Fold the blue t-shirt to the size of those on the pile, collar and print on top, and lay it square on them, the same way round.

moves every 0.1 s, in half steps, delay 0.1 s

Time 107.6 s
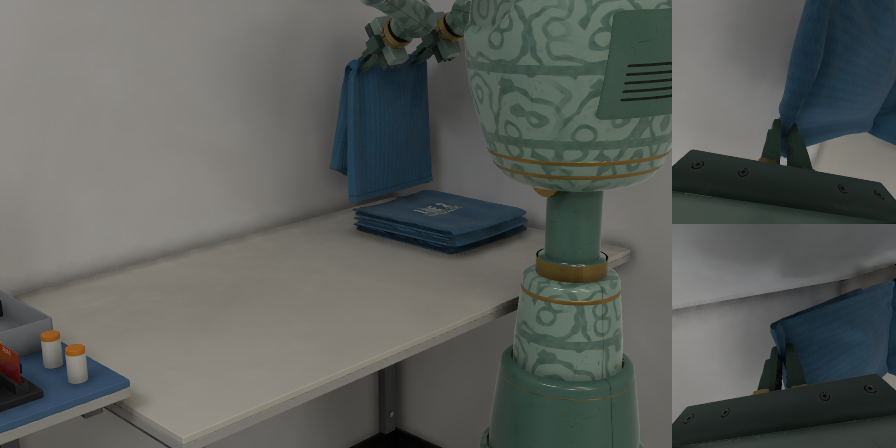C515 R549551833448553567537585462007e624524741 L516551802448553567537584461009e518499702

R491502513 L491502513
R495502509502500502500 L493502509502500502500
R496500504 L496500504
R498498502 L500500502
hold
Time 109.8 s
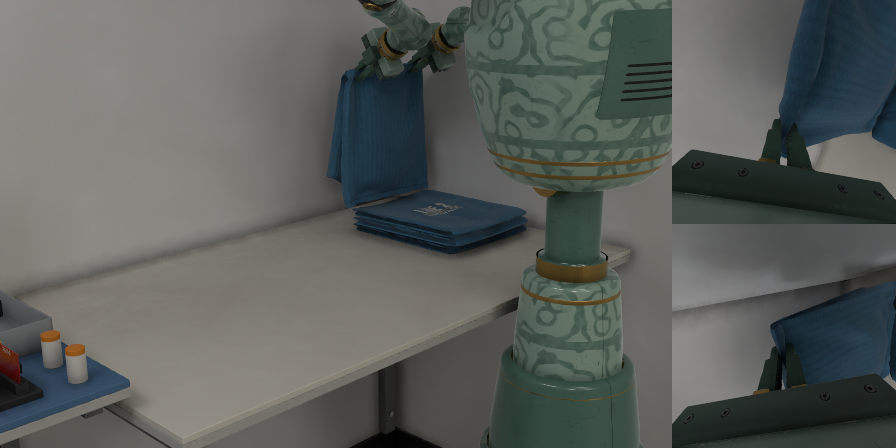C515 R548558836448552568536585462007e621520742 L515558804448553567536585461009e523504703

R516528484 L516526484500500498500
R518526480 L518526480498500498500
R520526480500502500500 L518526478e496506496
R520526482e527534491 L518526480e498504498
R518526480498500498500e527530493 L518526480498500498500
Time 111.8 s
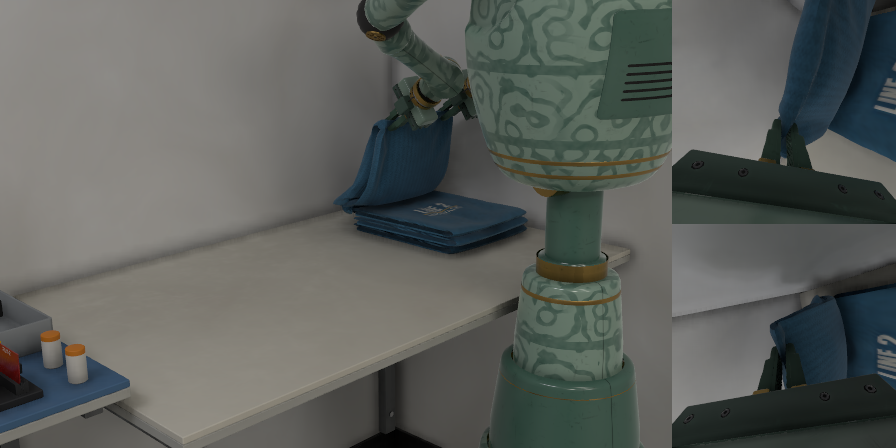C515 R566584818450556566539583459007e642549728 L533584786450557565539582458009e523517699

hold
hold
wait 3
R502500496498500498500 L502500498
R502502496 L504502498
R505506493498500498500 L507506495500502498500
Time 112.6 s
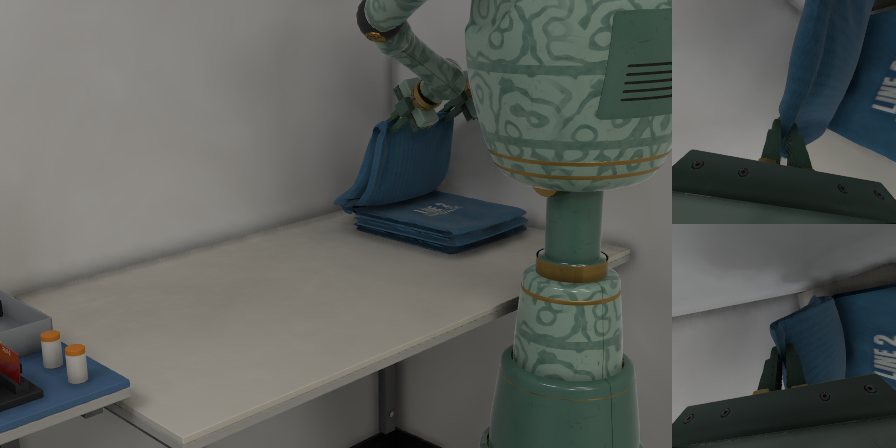C515 R566585817450557565540582458007e642549728 L533585786450557565539582458009e524517699

R507510491 L509510493
R511512489 L509512489e504502502
R513514488500500500500 L511516487
R516520486 L516520484
R518524482498500498500 L518524482498500498500
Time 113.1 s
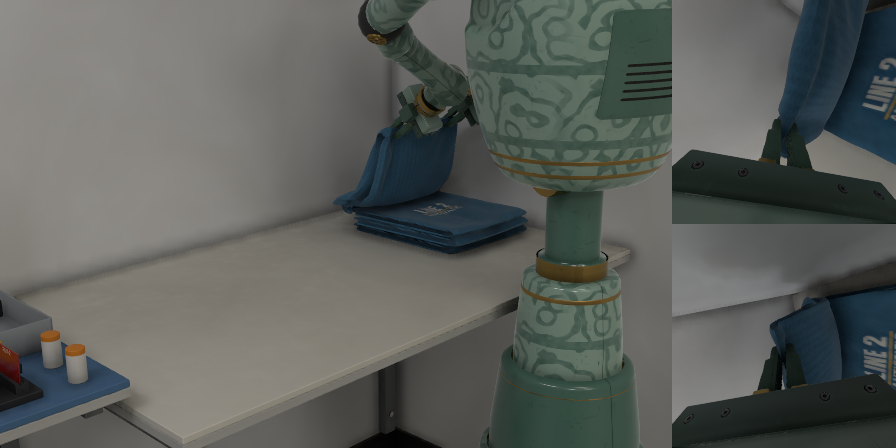C515 R569589814451558565540581458007e645552725 L536589783451557565540582458009e525519699

R520528480 L520526480
R522530477 L524530477498500498500
R524532477498500498500 L524532477
R524530477 L524532477498500498500
R524532477e524512485 L524532477
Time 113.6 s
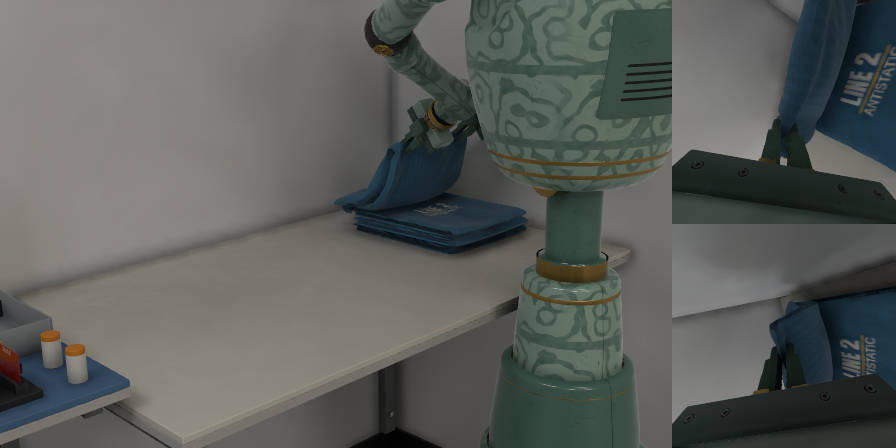C515 R575597808452560563542580456007e650556720 L542597777452560564541580456009e528525697

R523532475498500498500 L523532475498500498500
R523530475 L523532475
R524532477 L523530475498500498500
R524530477498500498500 L523530475e518514496
R524530477 L524532477498500498500
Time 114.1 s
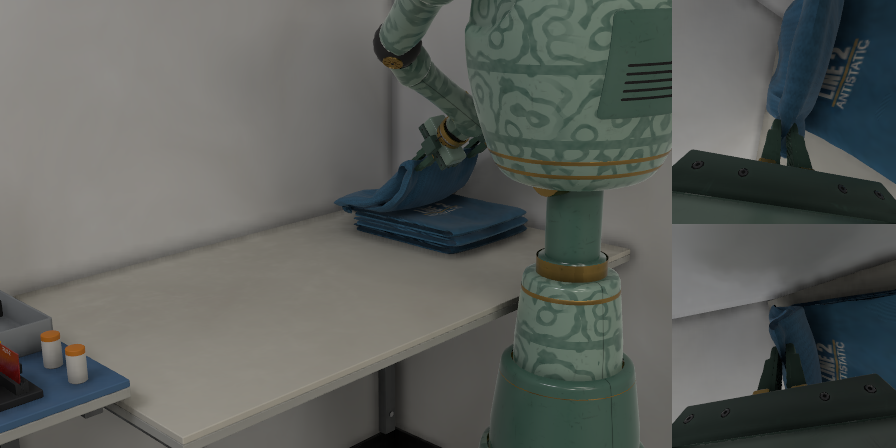C515 R581606802452562562543578455007e656559715 L548606771452561563542579455009e532530695

R523532475498500498500 L524534477
R524534477 L524532477498500498500
R524532477498500498500 L523532475498500498500
R523532475 L523532475498500498500
R523532475498500498500 L521532475498500498500
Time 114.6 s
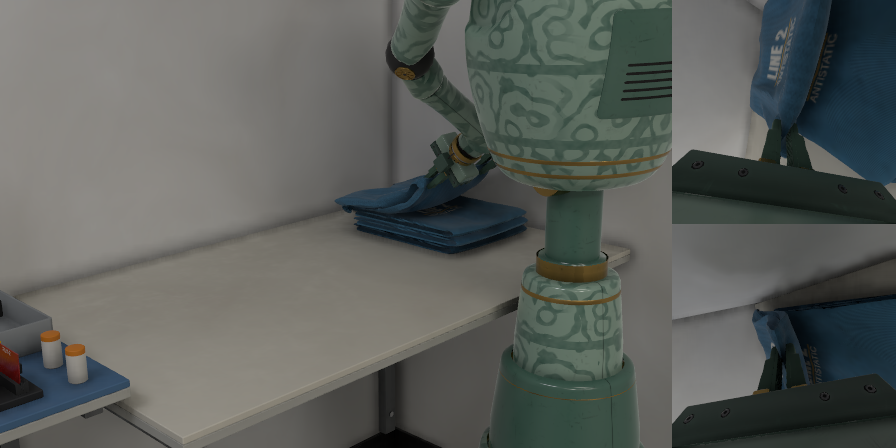C515 R587615795453564561544577454007e661562710 L554615764453563562544577454009e538536692

R523532475496500498500 L523530475498500498500
R523530475 L523530475498500498500
R525528475498500498500 L525530475496500498500
R525526475498498498500 L527526475
R525524473 L527524473498498500500
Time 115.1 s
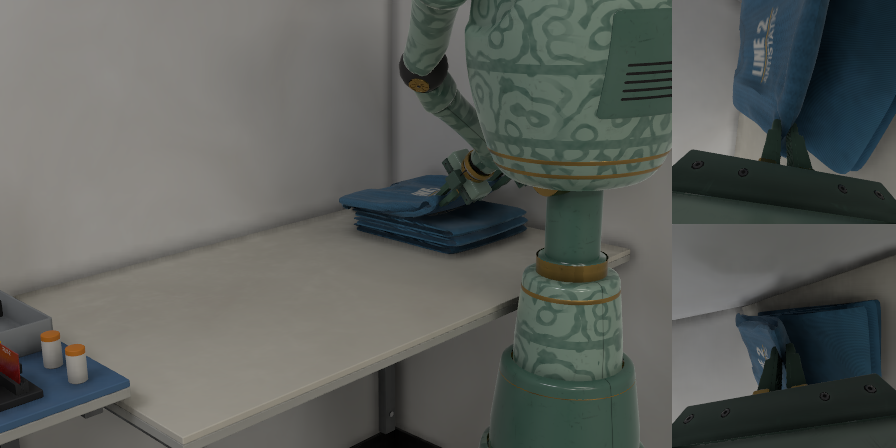C515 R594623789454566559546575452007e665563705 L561624758454565560545576452009e544541689

R523522475496500500500e527502489 L523522473498498498500e520522482
R522518477 L522518477
R518514480498498500500 L518514480498500500500
R518512482 L518512482
R515508486 L514508484
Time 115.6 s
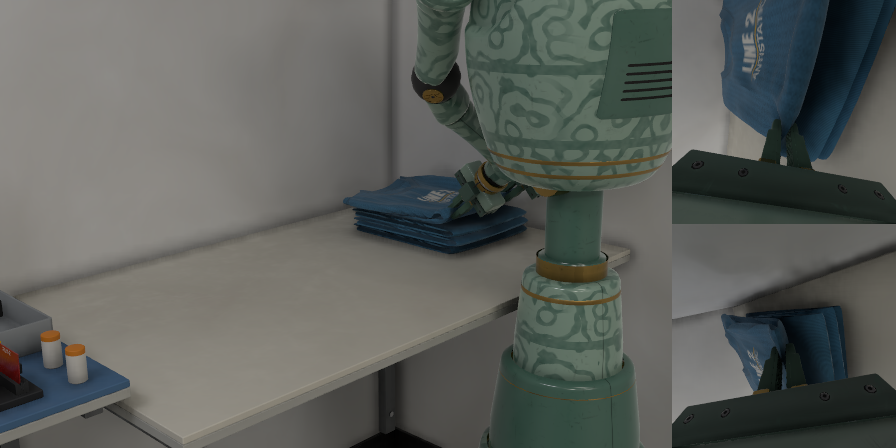C515 R600628783453567558546574452007e671563702 L566629752453566558545575452009e549545685

R511506487498500500500 L511506489498500500500
R507504491 L507504493
R504504496 L505502495
L502502496
L500500498
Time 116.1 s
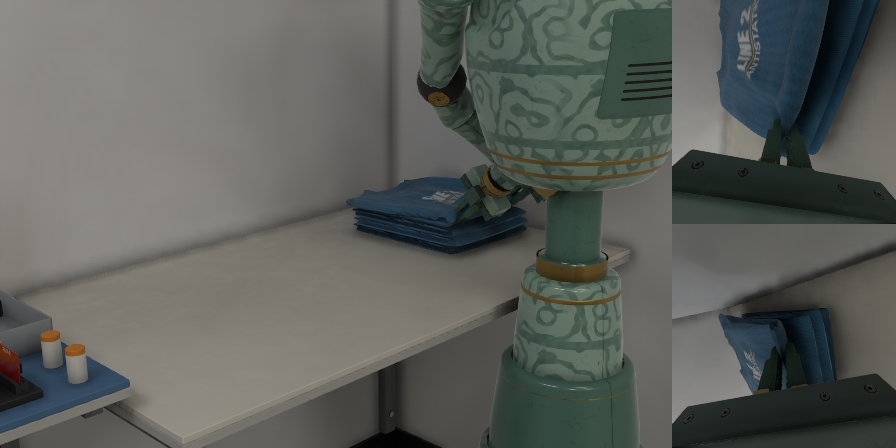C515 R601629781453567557546574451007e673563701 L568630750453567558545575451009e551546684

hold
hold
R502500498 L502500498500498498500
R504500496 L504500496
R505500495 L505500493
R505502495 L505500493
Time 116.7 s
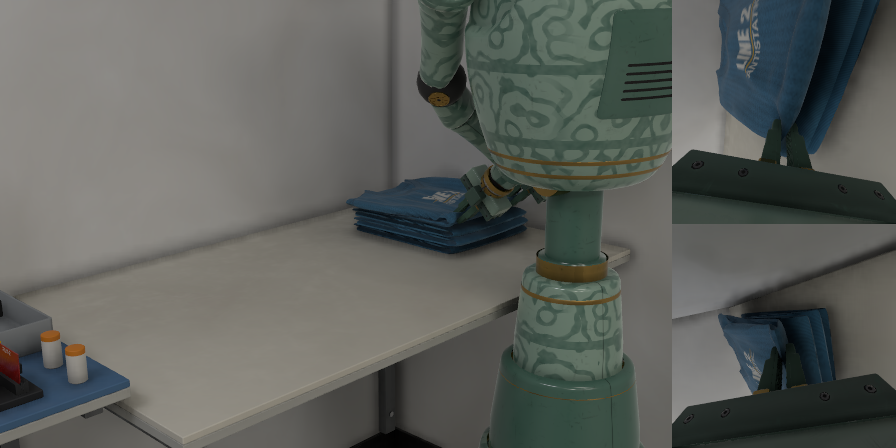C515 R602630781453567557546574451007e673563701 L569630749453567557546574452009e551546684

R504502496 L505502495
R504502496500500500525 L504502498500500500523
L502500498
hold
hold
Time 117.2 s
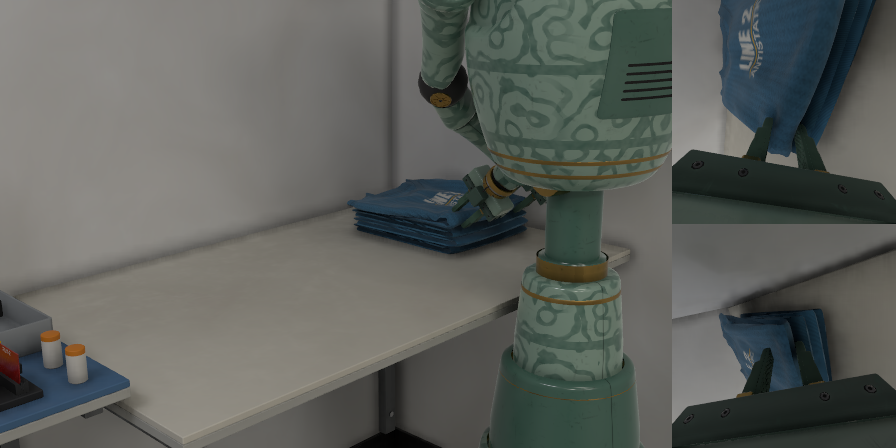C515 R602630780453567557546574451032e674564700 L570630749453567557546574452031e551547683

R500498500
R502496498 L502498498
R504496496 L504496496
R507494491 L509494491
R513490488 L511492489
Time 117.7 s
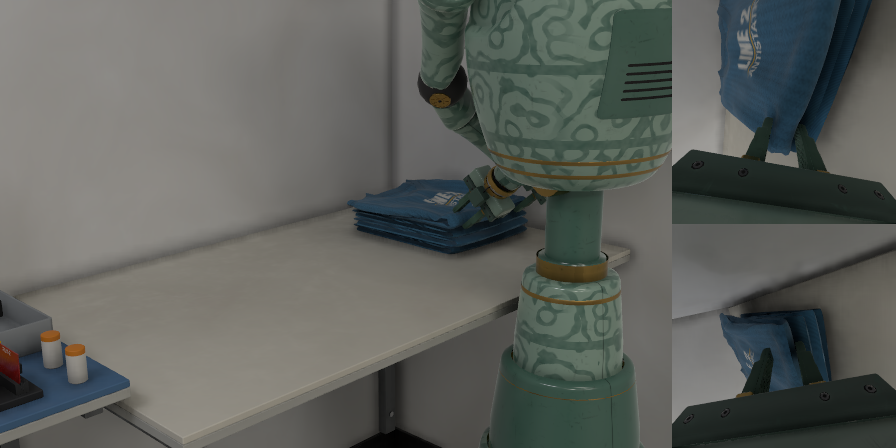C515 R603630779453567557546574451032e675564699 L570630748453567557546574452032e551547683

R516486484 L514486484
R514482482 L516482482
R514476482500500498500 L514476484
R512470484 L512470484e481494506
R510464485498500498500 L510462485498498498500
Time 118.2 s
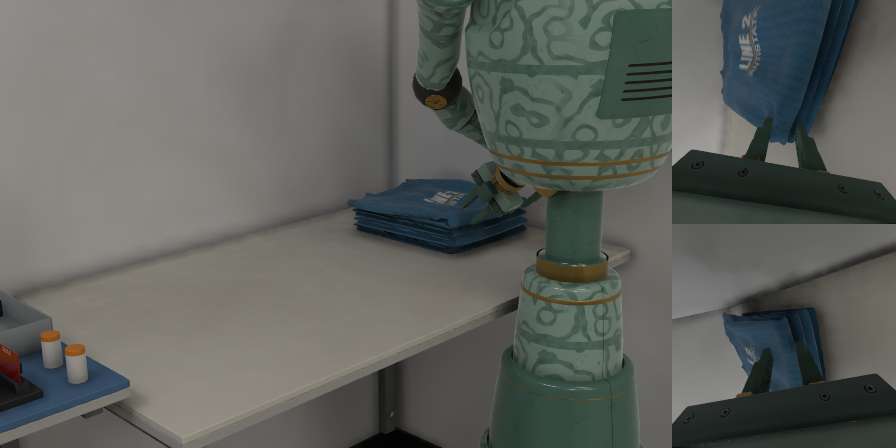C515 R607624775453567557547574451032e681563694 L574625744453567557547574452032e547547683

R506458485498500498500 L508460485496498496500
R503456488498500496500e520492498 L503456488496500496500
R501456488496500496500e516494502 L499454488496500496500
R497456490496500496500e508496501 L497456490
R495458493496500496540 L495458495498500498540
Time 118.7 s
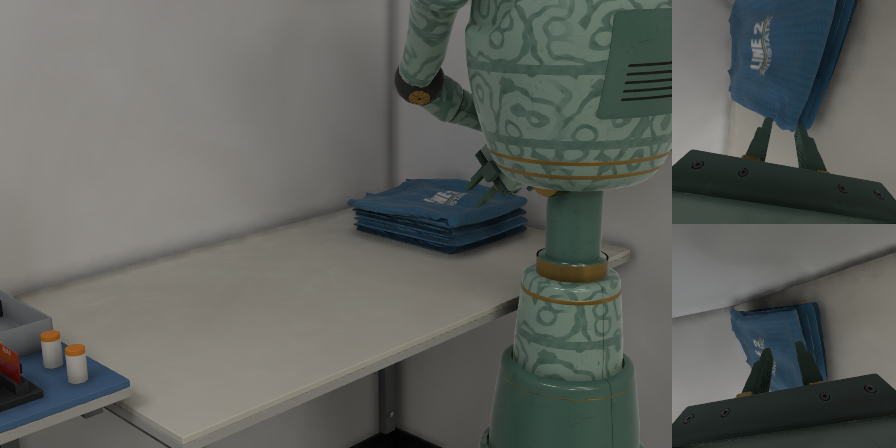C515 R608613771455570555549571449032e686562692 L575613740455571555549571449032e538545684

R491458493496500496540 L491458493496500496540
R487460491496500496540 L489460491496500496540
R485460490498500496538 L487460489496498496540
R485460490497500494500 L485460490496498496533
R484460488495500495500 L484460488496500496500e468490500
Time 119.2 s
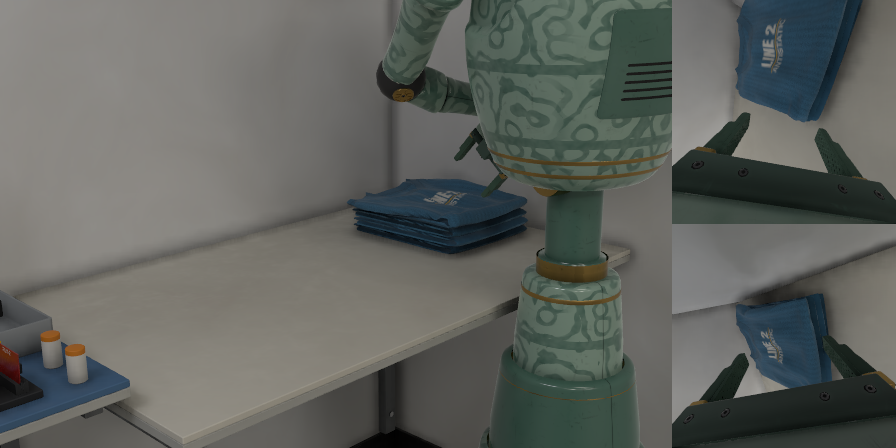C515 R605601768458574552552567446110e683563693 L572601737458575552552566446110e529543683

R484460488493500495500 L484460488496500496500
R485460490496500496500 L483462490496500496500
R483458492496500496500e480502514 L485462490496500496500
R485460492495500495500 L485460492496498496500
R485460492495500495500 L485460494496498496500
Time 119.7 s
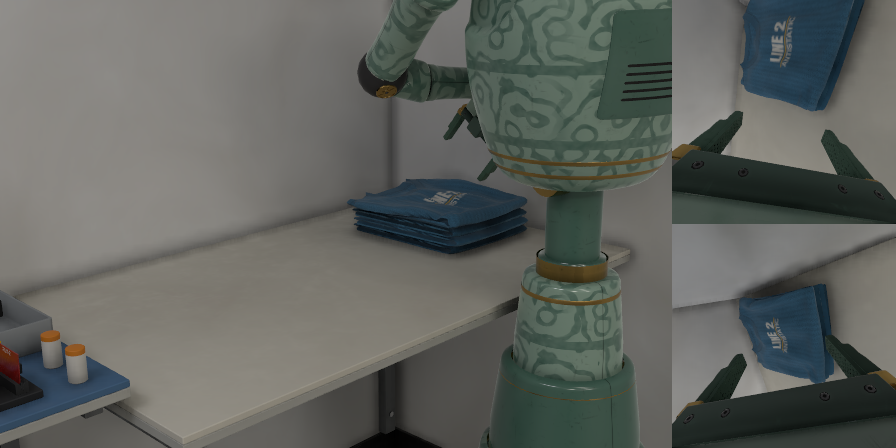C515 R601591766461578549554562443110e677564696 L568591735461578549554562444110e521541682

R485462494496500496500 L485462496496500496500
R484460498496500496500 L483462496496500496500
R482460498496500496500 L484460498496500496500e478484503
R480460500496500496500 L482460500496498496500
R480462502495500495500 L480462504496498496500
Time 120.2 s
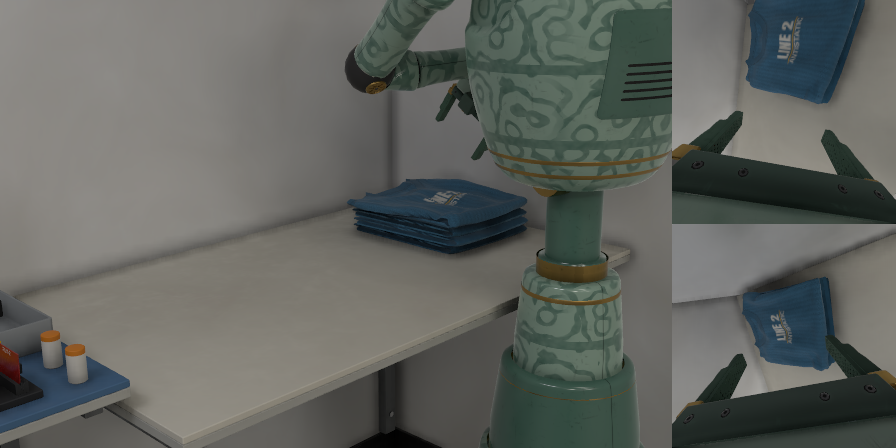C515 R597580765464581546556558441110e667565699 L564580734464582546556558441110e516538682

R480464504495500495500 L480464504496500496500
R482468504496500496500 L480466504496500496500
R484472504e466496518 L484472504
R486476504498500498500e474494517 L488478503498500498500
R490482503 L490482503
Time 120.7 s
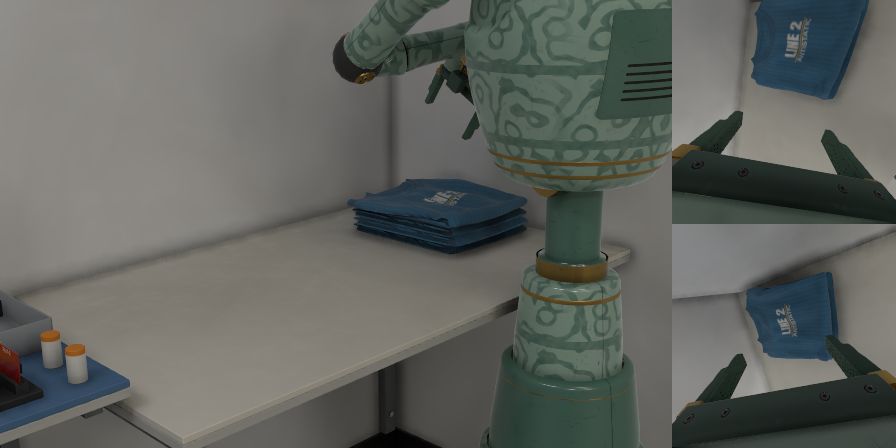C515 R592571766467584543558554439110e656564704 L559572735467584543558554439110e511534683

R494488503500500498500 L494488503
R496492500 L496494500
L498496500
hold
hold
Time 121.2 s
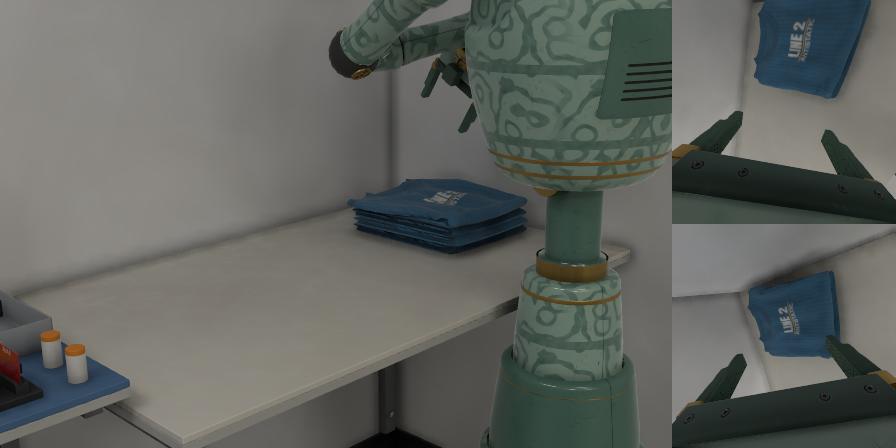C515 R591569767468585542559553439110e654563705 L558569735467584542559553439110e510532683

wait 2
R498500500 L500500498
R496500500500498498500 L498498498
R492498503502494498500 L494498497
R489500505504492498500 L490500497500502498500
R485500508505490495500 L487500495
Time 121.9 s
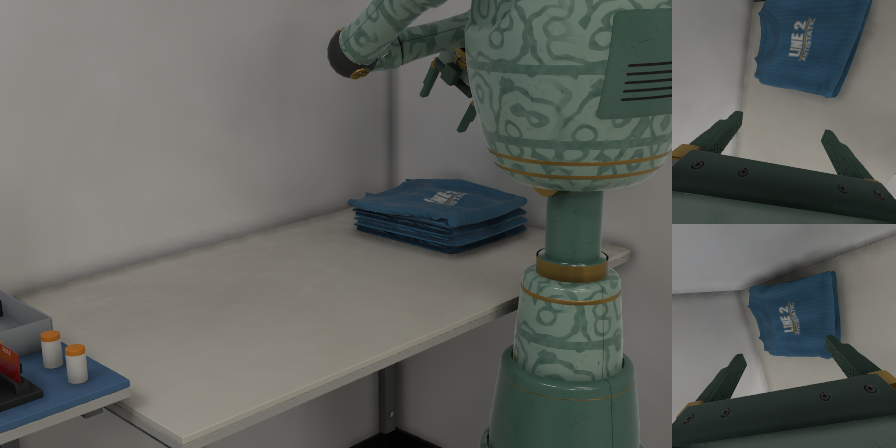C515 R589569767467585542562553442110e654563707 L557569735468585542559553439110e509532682

R479498509505486493500 L485498494498502500500
R475500511507484493500 L481498494498504500500
R471502511507482493500 L477500495500504500500
R469502514509480491500 L475500493500504500500
R465500514509478491500 L473498491500504500500
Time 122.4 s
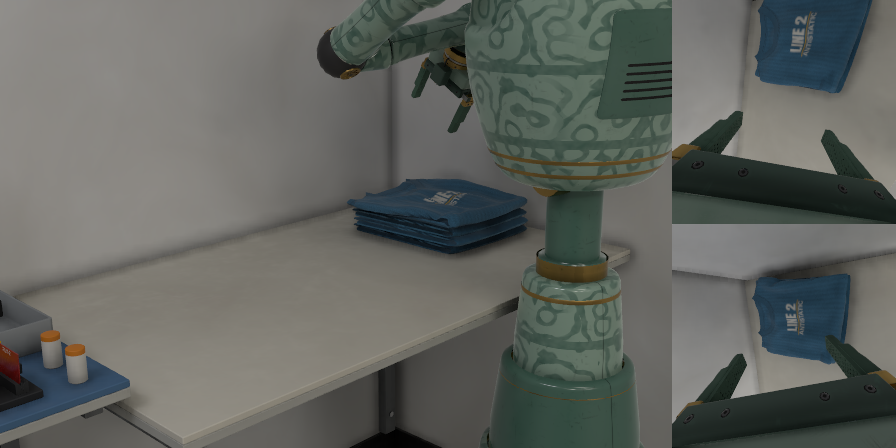C515 R582570771467584543574551456110e652560713 L551569734469585543557552436110e503532678

R465500512509478491500 L473498491500504500500
R465502512509478491500 L473498491500504500500
R467502514511478491500 L475498491500504500500
R467502512511478491500 L473500493500504502500
R465502512509478491500 L473500493500504502500
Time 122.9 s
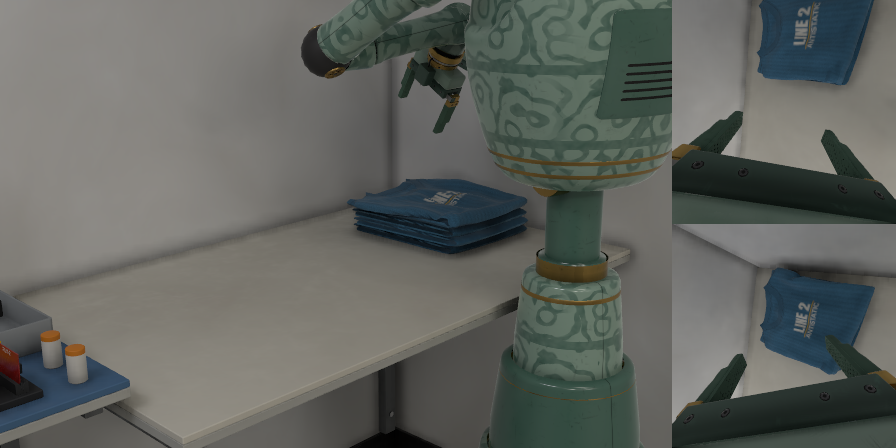C515 R572570775466584543586546478110e649556720 L543569732471585544554553434110e497530672

R465502512509478491500 L473498491500504500500
R465502510509478491500 L473498491500504500500
R465502510509478491500 L473498491500504500500
R465504510509478491500 L473498493500504500500
R467504510509478491500 L475500493500504500500
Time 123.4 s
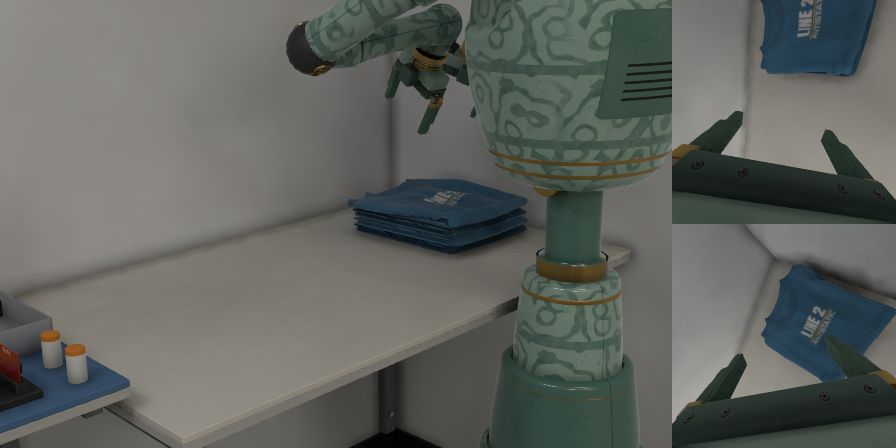C515 R562572778465583543592539500110e644551726 L536569730472585545551553432110e490528665

R467504508509478491500 L475500491500504500500
R465504508509478491500e484478522 L473498491500504500500
R465506508509478491500 L473498491500504500500
R467506510509480491500 L473498493502504500500
R465506508509480491500 L473498493502504500500
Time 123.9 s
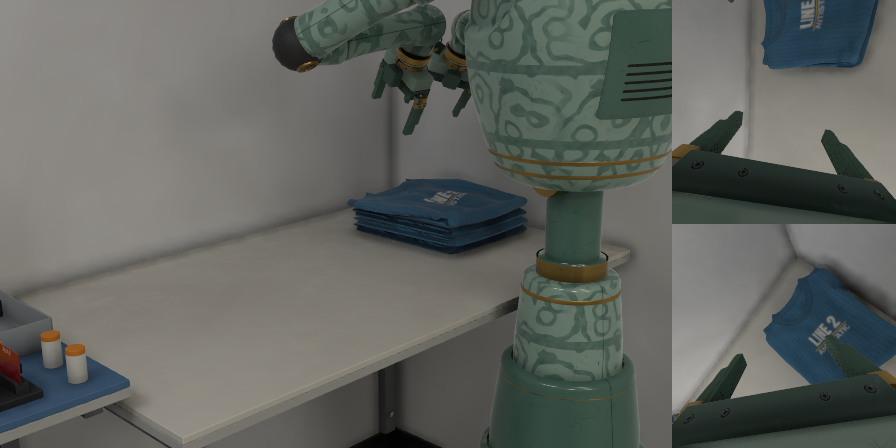C515 R553574781464583543593529522110e638545731 L529568728474585547548553430110e485526658

R465506508509478491500 L473498491500504500500
R465506508509478493500 L473498491500504500500
R465508508509478493500 L475500491500504500500
R464508506509478491500 L475500491500504500500
R466508506509478491500 L473498491500504500500
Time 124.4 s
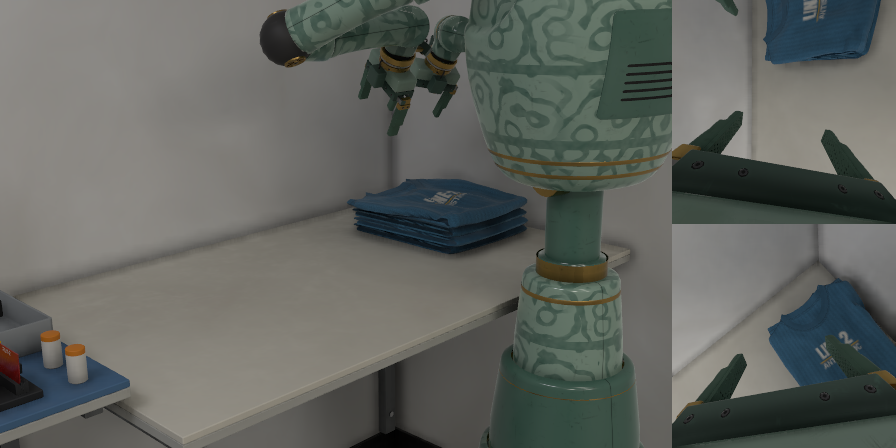C515 R543576783462582542588518543110e631539734 L521568725476585548546553429110e480523650

R466508506509478491500 L473498491500504500500
R464510506509480491500 L475498493500504500500
R466508506509480491500 L477498493500504500500
R470508505509482493500 L477498493500504500500
R472508503507484493500 L479498492500504500500
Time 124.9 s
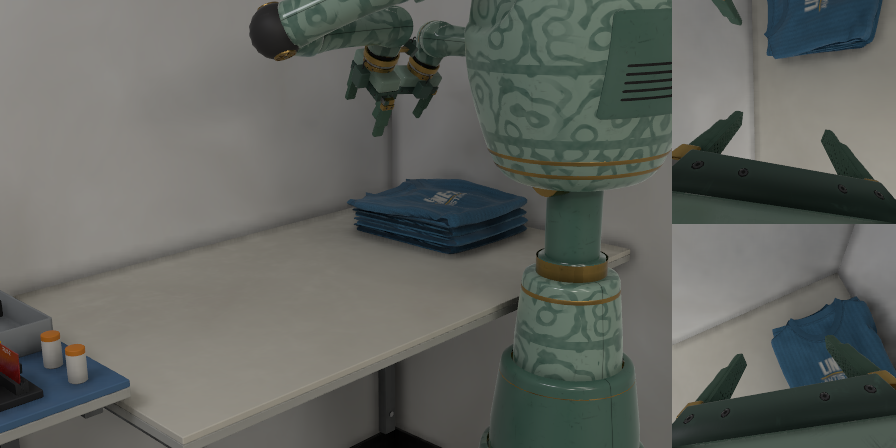C515 R534579785462582542579506560110e622533734 L514568724478585548543553427110e477519643

R476506501505486493500 L483498494
R482504500504488496500 L485498496500502500500
R488502501504492498500 L490500497
R492502501504494498500 L494500497
R494500501
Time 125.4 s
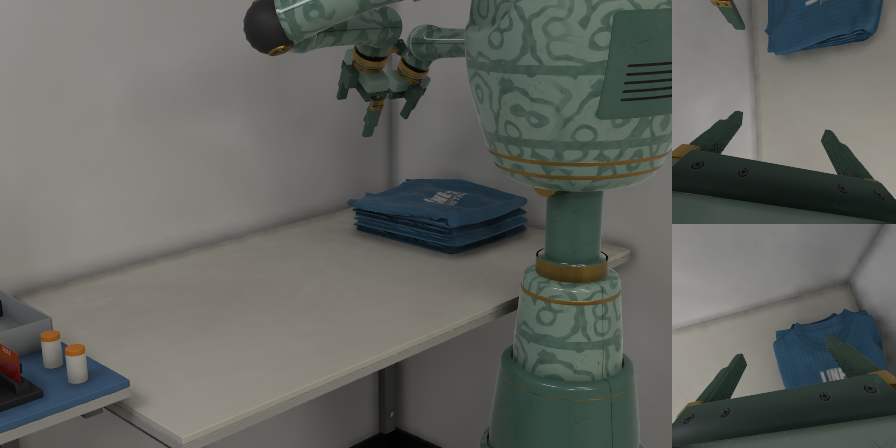C515 R529580786461582542573500568110e616529733 L510568723479585549541553426110e476517640

R498500500 L500498498500502500500
hold
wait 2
L500500500
hold
R500506500e500510498 L500506500e500510500
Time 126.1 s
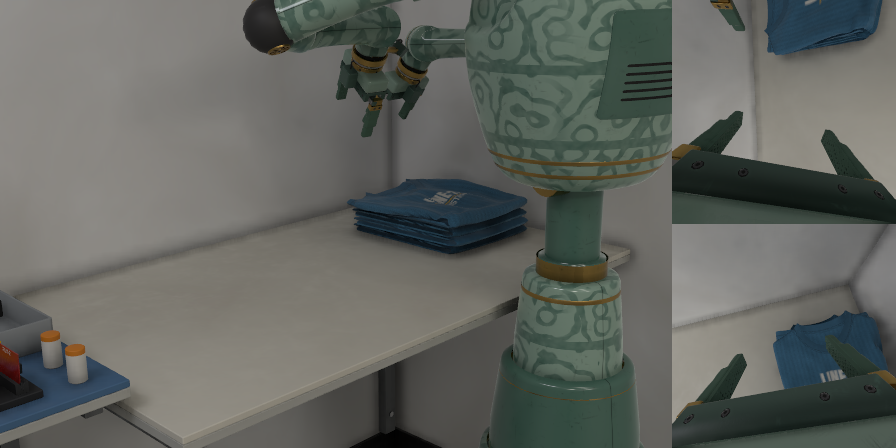C515 R528581786461582542573500568110e615528733 L510568722479585549541553426110e476517639

R500518500e497526494 L502518500e502526500
R500532500e497544490 L502532500e502540498
R500542498e497554488 L500542500e502550498
R500552498e495556489 L500552500e504554498
R500550500500500500500e495552491 L500550500e502552498
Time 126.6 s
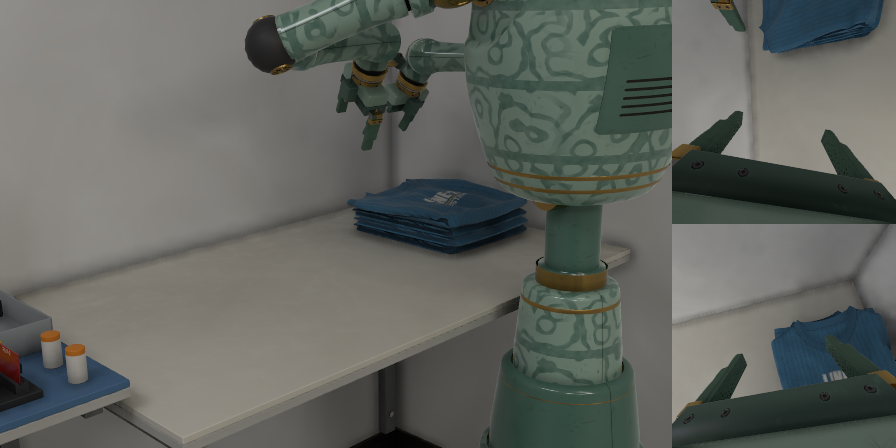C515 R528592786461582541573500569110e614540730 L510580722479585549541553425110e476528639

R502544500e497552494 L500542500e500548500
R500540500e500552496 L502540498e500546500
R500540500e498552496 L502540498e500546500
R500540500e500552496 L500540500e500546500
R500540500e500552496 L500538500e500546502
